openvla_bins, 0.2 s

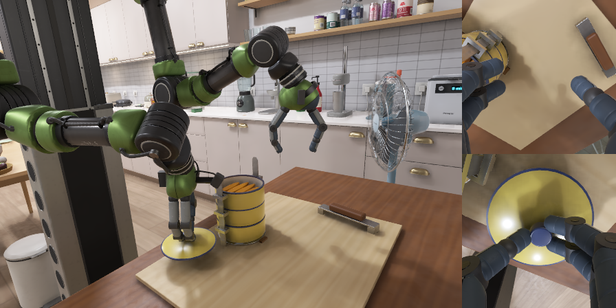R -90 160 587, 6 96 26, -10 27 -96, 12, tips 0 -15 144, 12 13 146, -12 14 146. L 156 -20 674, 1 96 28, 100 1 -7, 64, tips 0 40 146, 12 -41 147, -12 -40 147. Base. Camera 383, -6 -96 -27

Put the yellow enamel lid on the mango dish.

119 89 136 128 128 128 0 128 128 128 128 128 128 128 128 128 165 139 142 127 119 124 120 128 125 128 128 130 128 128 130 128 128 128 128
